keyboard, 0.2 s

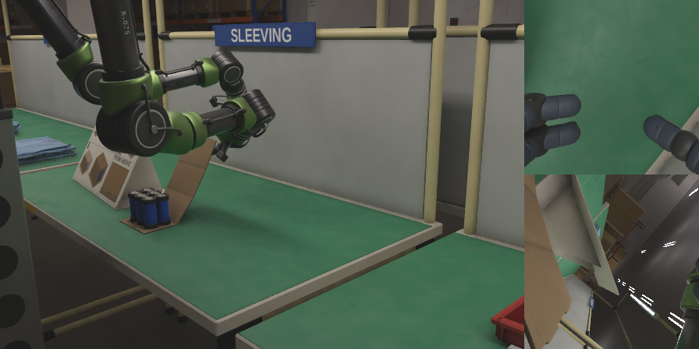R -183 272 1399, -86 18 47, -45 -69 -57, 126, tips 0 -75 145, 12 74 146, -12 74 146. L -83 325 1580, -6 100 3, 43 0 91, 45, tips 0 32 129, 12 -30 131, -12 -30 131. Base. Camera 485, -1 26 97, 100 3 0

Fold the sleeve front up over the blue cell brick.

R> a30 r22 s22 L> a19 r1 s22 k4 j2
